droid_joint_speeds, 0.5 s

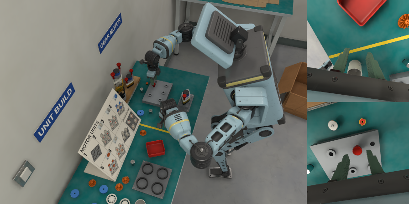R joints 110 22 -87 81 84 -90 -110, 566 -108 87, -1 -1 -100, -21 -98 1, 40. L joints 109 58 -86 120 85 -90 -69, 433 259 102, 0 0 -100, 75 -66 0, 40. Torso joints 406. Base. Camera 364 1060 1395, 11 -60 -79, -99 -13 -4

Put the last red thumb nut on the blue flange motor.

[-0.02, -0.01, 0.00, -0.02, 0.00, 0.02, -0.26, 0.63, 0.00, 0.00, 0.00, 0.00, 0.00, 0.00, 0.00, 0.64, 0.000, 0.000, 0.000, 0.000]
